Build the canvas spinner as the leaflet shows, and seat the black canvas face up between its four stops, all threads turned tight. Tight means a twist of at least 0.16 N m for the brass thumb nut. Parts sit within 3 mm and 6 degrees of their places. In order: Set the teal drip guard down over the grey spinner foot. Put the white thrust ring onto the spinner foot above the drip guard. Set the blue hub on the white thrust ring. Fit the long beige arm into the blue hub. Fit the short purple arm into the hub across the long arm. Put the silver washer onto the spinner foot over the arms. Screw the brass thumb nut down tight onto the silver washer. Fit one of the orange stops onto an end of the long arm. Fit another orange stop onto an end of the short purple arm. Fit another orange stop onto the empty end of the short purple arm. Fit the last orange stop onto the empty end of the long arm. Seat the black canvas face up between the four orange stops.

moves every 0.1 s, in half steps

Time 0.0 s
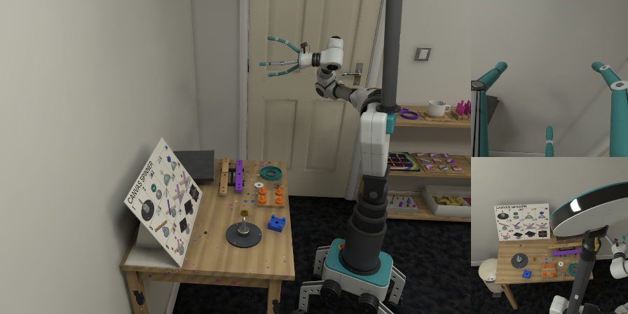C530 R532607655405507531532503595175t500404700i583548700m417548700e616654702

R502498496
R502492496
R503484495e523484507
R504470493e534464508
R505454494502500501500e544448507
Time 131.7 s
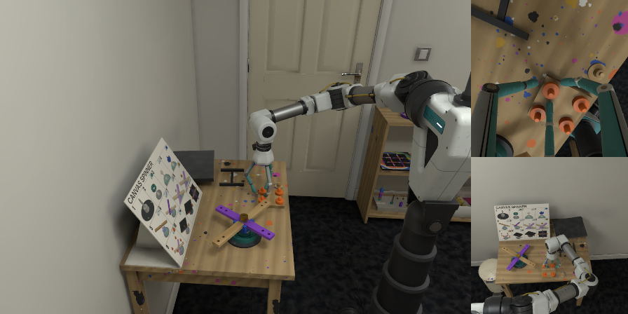C530 R524720557500600500599500487048t500470699i527515699m474515699e603628593

Ri496498500m504498500
Rt500505500i496498500m504498500
Rt500505500i496498500m504498500
Rt500505500i496498500m504498500
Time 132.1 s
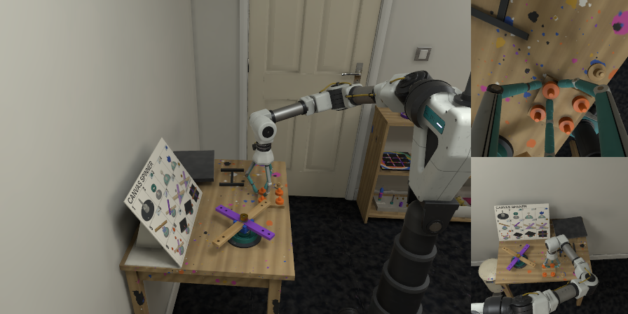C530 R524720557500600500599500487035t500477699i522512699m479513699e603628593

Rt500505500i496498500m504498500
Rt500505500i496498500m504498500
Rt500505500i500501500m500499500
Rt500503499i495497499m505497499
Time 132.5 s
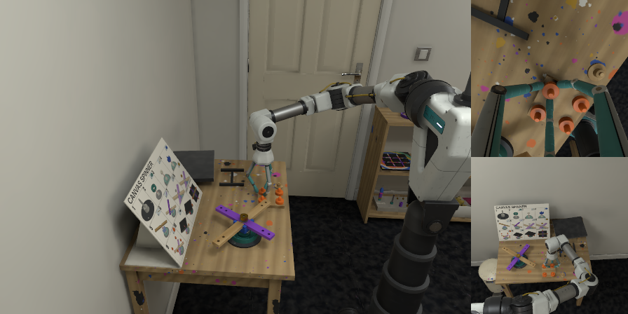C530 R524720557500600500599500487031t500481700i520512700m480512700e603628593

Rt500510496i485491495m515491495
Rt500516494i476485491m524486491
Rt500518493i475486490m525486490
R503490499t500517494
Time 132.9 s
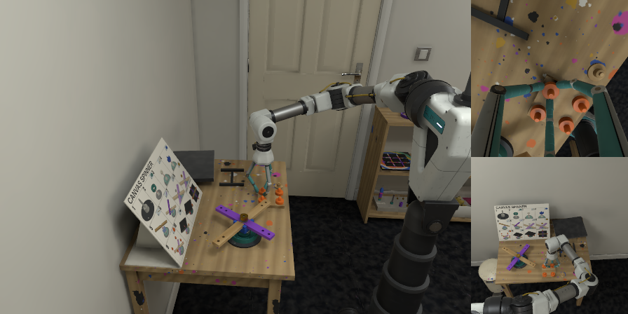C530 R524720557500600500599500487027t500483698i519510699m482511699e603628593

R502478496
R502458496m524485490
R497442487
R484436461502496501500
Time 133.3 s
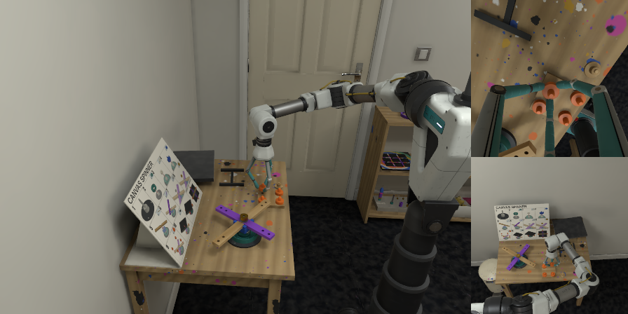C530 R523713556500600500599500487027t500483698i518510699m482511699e603627594

R468440427502490501500
R454452400500486500500
R447462388500484500500
R446470382500484500500
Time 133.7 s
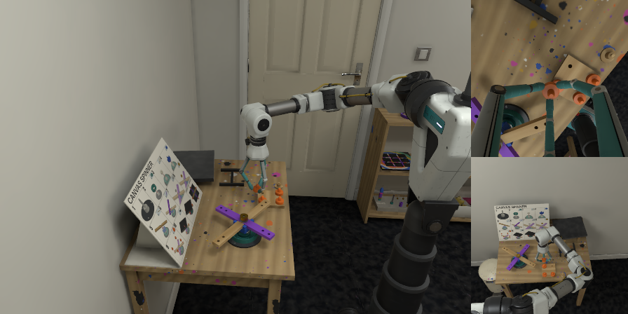C530 R516705540500600500600500495027t500483698i518510699m482511699e593628588

R446474382500484500500
R446474381500486500500
R446474382500486500500
R446474382502484501500
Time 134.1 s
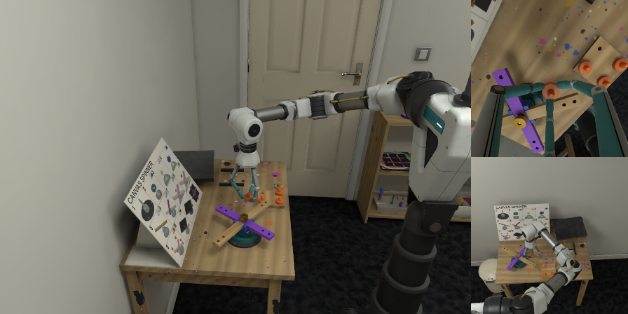C530 R506701520500600500600500504027t500483698i518510699m482511699e578631576

R446476382501484503500t500515495i475487490m525486490
R446476381501484503500
R446474382499486502500
R446474381499484502500
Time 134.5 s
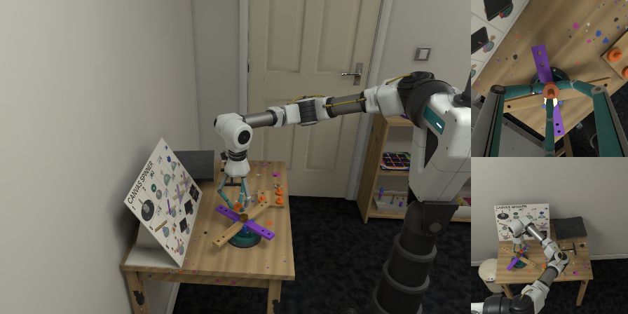C530 R496698500500600500599500513027t500483698i518511699m482511699e565631561

R447474383500484500500
R447478383500484500500
R447482383501484503500
R451502390501486503500
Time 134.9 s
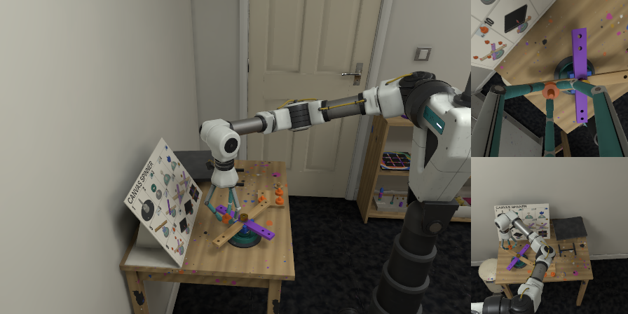C530 R487694480500600501597500523027t500483698i518511699m482511699e553629543

R457520404499488502500
R471536434499492502500
R483538462
R496528487
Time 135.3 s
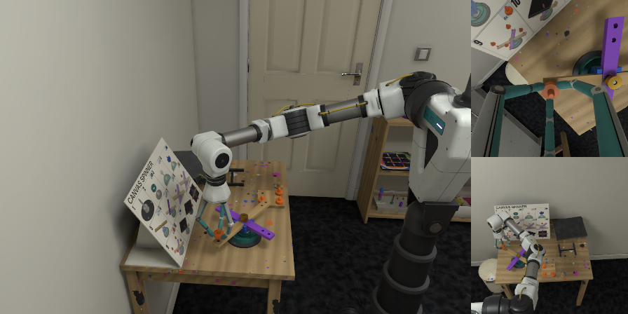C530 R482700469499600500596500527027t500483698i518511699m482511699e549628529

hold
hold
Ri475488490m526486489
R502498496
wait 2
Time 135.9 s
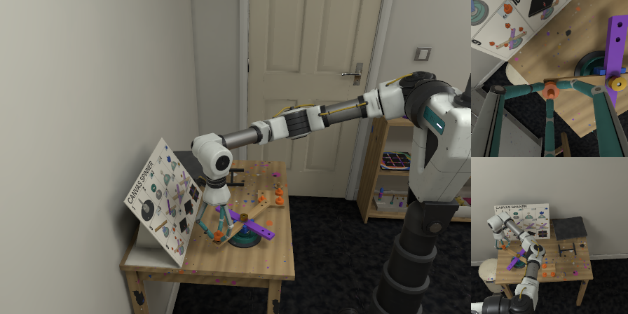C530 R482702469499600500596501527027t500483698i518511699m482511699e549629529

R501498498
R501502498
R501506498501500498500
R503510499
R503510499
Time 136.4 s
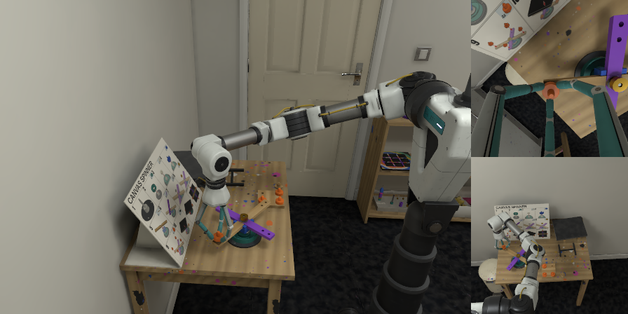C530 R481703470500600500596500527027t500483698i518511699m482511699e549629528

R504512497
R504512497
R502510496
hold
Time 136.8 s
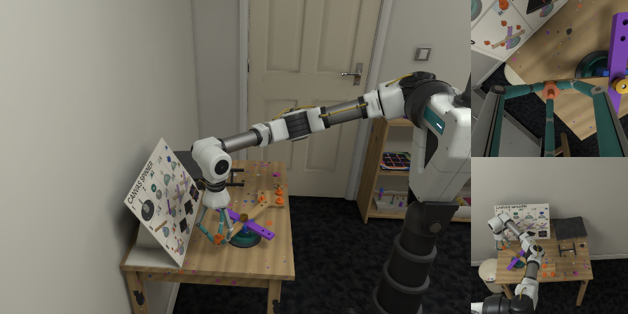C530 R482705469500600500596500527027t500483698i518511699m482511699e549630528

Rt500514496i474488490
R503498499
hold
hold
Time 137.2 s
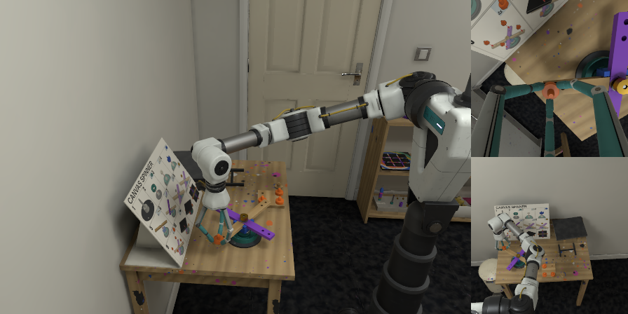C530 R482705469500600500596500527027t500483698i518511699m482511699e549630528

hold
hold
R503500499
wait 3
R511496492
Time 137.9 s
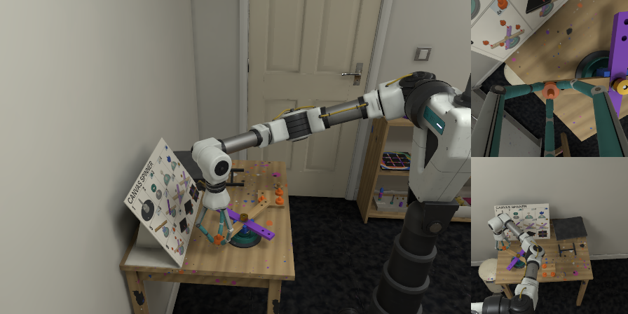C530 R482706470500600500596500527027t500483699i518511699m482511699e549631528

R522494484
R531494478
R537496476
R539498477
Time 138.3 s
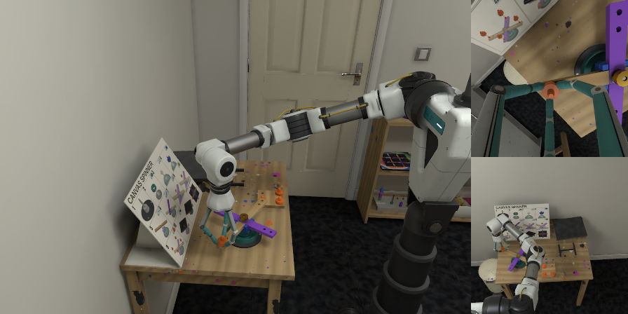C530 R486705467500600500596500527027t500483699i518511699m482511699e550632529

R540498480
R540498482
R541498485
R543498486
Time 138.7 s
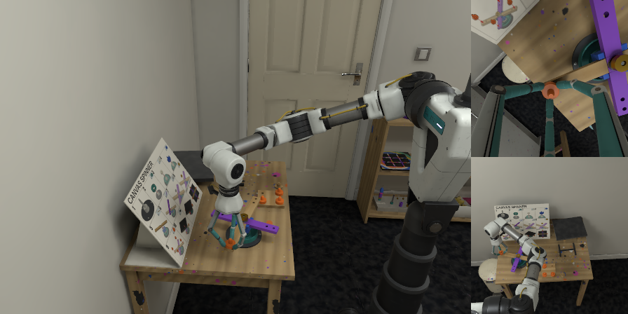C530 R492705464499600500596500527027t500483699i518511699m482511699e551634531

R542498488i474489489m526488489
R541498490
R536500491e512516511
R525500495
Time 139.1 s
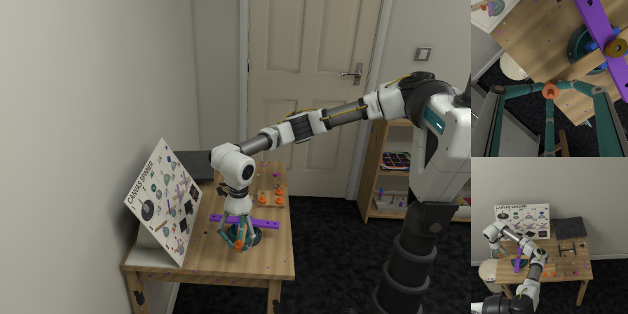C530 R499705462499600500596500527027t500483699i518511699m482511699e553635534

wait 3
Rt500511497i481491493m520490493
Rt500504499i493497498m507497498
Rt500499500i501500500m499500500
Rt500499500i501501500m499501500
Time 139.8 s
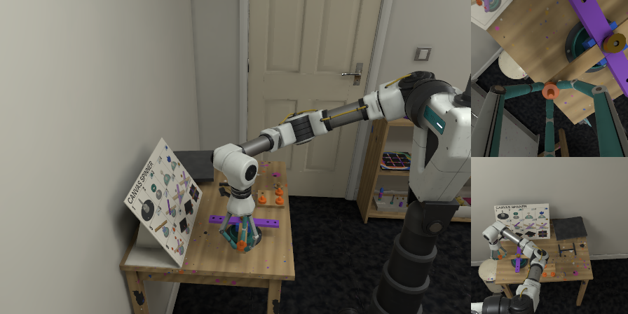C530 R500706462500600500596500527029t500482699i519511699m480512699e554637534

Rt500498500i501501500m499501500
Rt500498500i501501500m499501500
Rt500493500i505503500m495503500
Rt500490500i507504500m493504500
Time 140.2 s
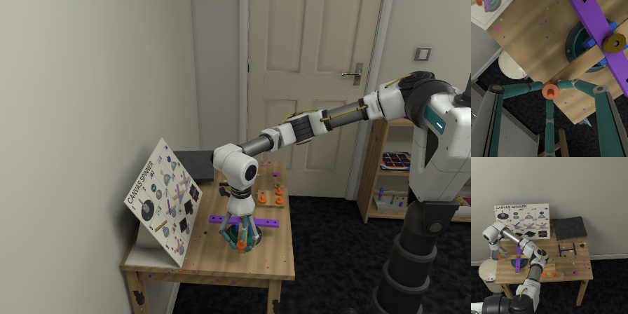C530 R500706462500600500596500527036t500478699i522513699m478513699e554636534

Ri505503500m495502500
Rt500495500
Ri501500500
hold
R504494497
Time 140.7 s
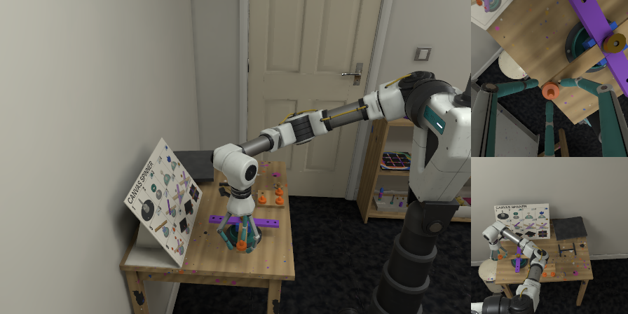C530 R500706462500600500596500527049t500469699i527516699m473516699e554636534

R504478497
R503458499
R504426509
R508408524
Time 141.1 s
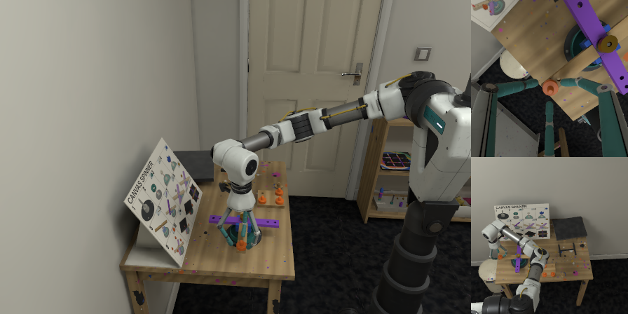C530 R501700463500600500596500527050t500469699i527516699m473516699e553634535

R519422559
R528454595500502500500
R537490620
R539510630
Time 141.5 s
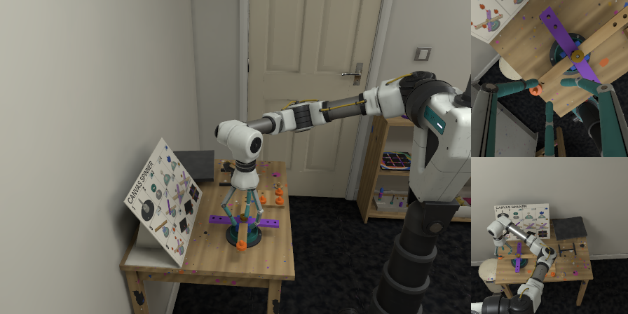C530 R504690476499600500596501526050t500469699i527516699m473516699e556630548

R540520628501502498500
R538524627
R538524627501504498500
R540524628
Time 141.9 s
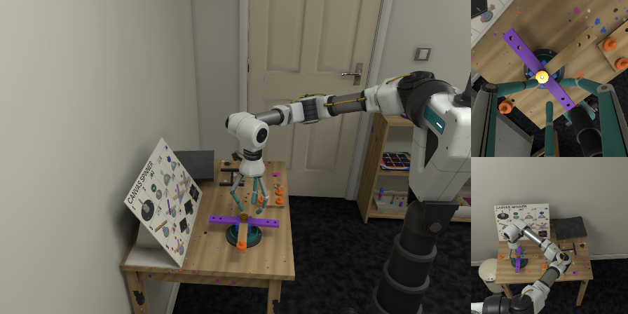C530 R510694499499600500597500525050t500469699i527516699m473516699e568631566

R540524628
R537524629500502500500
R537526629
R536530626500502500500
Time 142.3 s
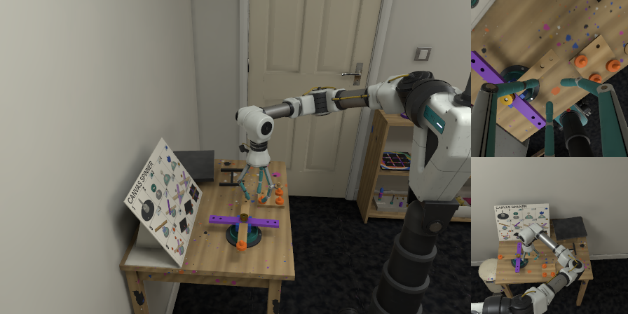C530 R517699521500600500597500524050t500469699i527516699m473516699e583629581

R535542617
R531552601500502500500
R523556570
R514550539
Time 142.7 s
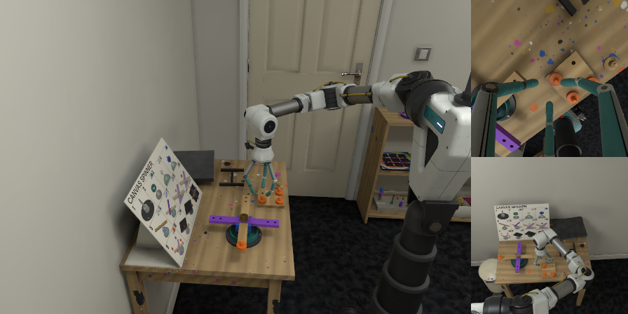C530 R522707540500600499597500523050t500469699i527516699m473516699e595627590

R506532514
R503514504
hold
hold
